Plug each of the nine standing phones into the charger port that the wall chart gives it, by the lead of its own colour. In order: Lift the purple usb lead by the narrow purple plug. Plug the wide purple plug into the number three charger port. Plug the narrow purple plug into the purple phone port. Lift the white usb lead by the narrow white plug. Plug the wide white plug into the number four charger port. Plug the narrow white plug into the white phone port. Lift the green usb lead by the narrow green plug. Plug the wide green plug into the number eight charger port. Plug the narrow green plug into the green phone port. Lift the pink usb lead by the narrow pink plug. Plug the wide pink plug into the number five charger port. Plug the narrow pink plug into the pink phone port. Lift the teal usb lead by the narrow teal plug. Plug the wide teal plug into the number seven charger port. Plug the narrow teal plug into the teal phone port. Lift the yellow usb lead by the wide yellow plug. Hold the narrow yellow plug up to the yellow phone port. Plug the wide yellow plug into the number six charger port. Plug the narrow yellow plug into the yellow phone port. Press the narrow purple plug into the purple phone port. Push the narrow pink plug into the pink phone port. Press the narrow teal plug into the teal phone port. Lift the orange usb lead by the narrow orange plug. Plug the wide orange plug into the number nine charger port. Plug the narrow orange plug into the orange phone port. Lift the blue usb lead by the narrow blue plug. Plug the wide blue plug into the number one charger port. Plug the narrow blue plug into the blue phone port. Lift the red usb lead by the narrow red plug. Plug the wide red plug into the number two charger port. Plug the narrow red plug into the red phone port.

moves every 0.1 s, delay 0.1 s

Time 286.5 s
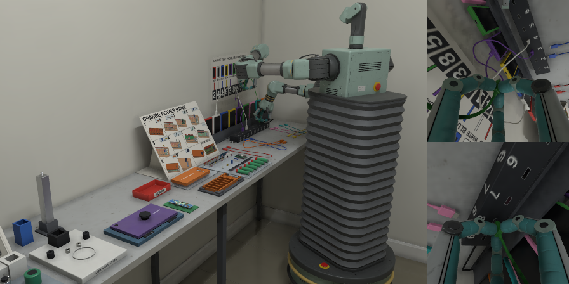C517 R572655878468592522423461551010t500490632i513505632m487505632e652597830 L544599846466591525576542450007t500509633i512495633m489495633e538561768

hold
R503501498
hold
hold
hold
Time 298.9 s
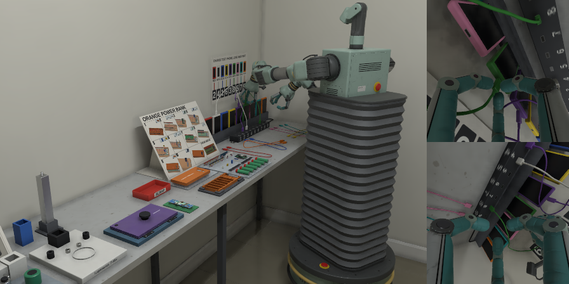C517 R590625853444574537438433541030t500477633i520511632m480511633e678624824 L549626879468592521578538450019t500516632i517491634m484492633e567573795

Li499500499
Li498501500
L502496498t500503500i501500500m498499500
L502492498
L507486494t500503500
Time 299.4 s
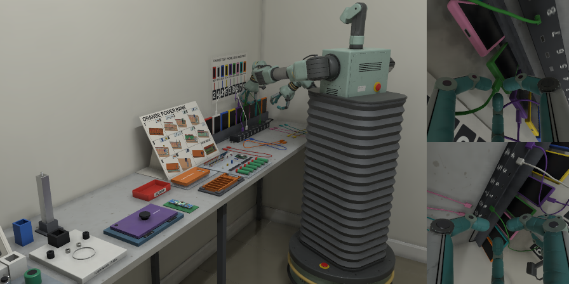C517 R590625853444574537438433541030t500477633i520511632m480511633e678624824 L549626879468593521578538450023t500519632i517490633m483490633e567572795

L516480489
L525475480t500502500i501499500m499499500
L532471472501500501500
L529470462502500503500
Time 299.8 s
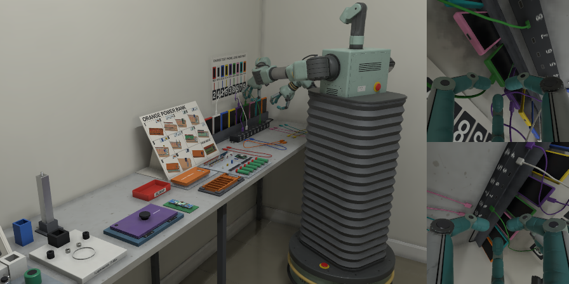C517 R590625853444574537438433541030t500477633i520511632m480511633e678624824 L556618873468592522577539450026t500521632i518490633m482490633e561572791

L521471450503500506500
L510474441504500509500
L501477434505500510500
L496479432506499511500
